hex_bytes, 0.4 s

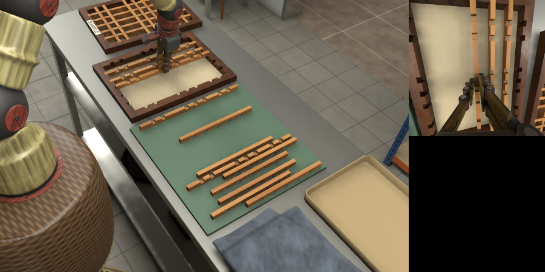R -112 1008 1248, -10 98 17, -53 -20 83, 11. Base. Camera 1056, 2 74 67, 100 -3 0

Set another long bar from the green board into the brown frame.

804829880A2A8077FDFF5800800800
